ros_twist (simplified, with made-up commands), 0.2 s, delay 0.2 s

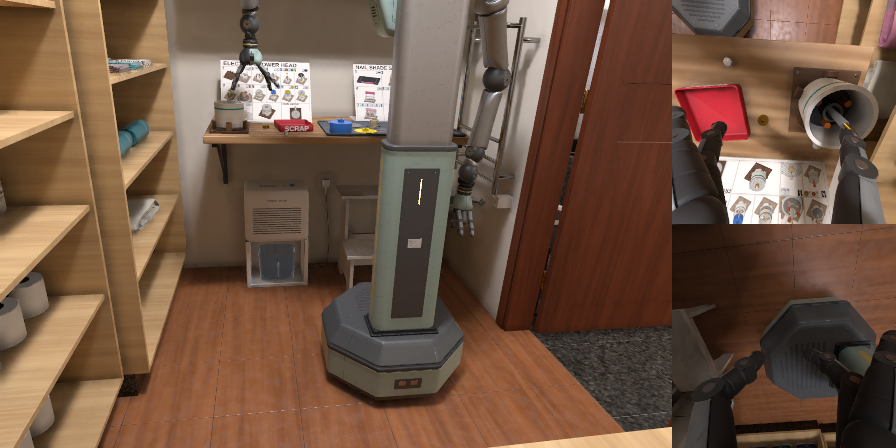R 145 -284 534, -1 7 -100, -100 0 1, 44, tips 0 -31 145, 23 102 129, 0 30 147, -23 102 129. L 465 539 1041, 0 -1 -100, -1 100 -1, 126, tips 0 76 145, 23 -102 129, 0 -74 147, -23 -103 129. Base. Camera -1516 474 1220, 92 -14 -37, -14 -99 4

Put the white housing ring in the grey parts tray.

right_twist: {linear: {x: 0.000, y: 0.000, z: 0.000}, angular: {x: 0.00, y: 0.00, z: 0.00}}
right_gripper: {position: 0.044}
right_thumb: {thumb_x: 0.000, thumb_y: 0.000, thumb_z: 0.000}
right_index: {index_x: 0.000, index_y: 0.000, index_z: 0.000}
right_middle: {middle_x: 0.000, middle_y: 0.000, middle_z: 0.000}
right_ring: {ring_x: 0.000, ring_y: 0.000, ring_z: 0.000}
left_twist: {linear: {x: 0.009, y: 0.137, z: 0.007}, angular: {x: 0.00, y: 0.00, z: 0.00}}
left_gripper: {position: 0.126}
left_thumb: {thumb_x: 0.000, thumb_y: 0.000, thumb_z: 0.000}
left_index: {index_x: 0.000, index_y: 0.000, index_z: 0.000}
left_middle: {middle_x: 0.000, middle_y: 0.000, middle_z: 0.000}
left_ring: {ring_x: 0.000, ring_y: 0.000, ring_z: 0.000}
cmd_vel: {linear: {x: 0.000, y: 0.000}, angular: {z: 0.00}}
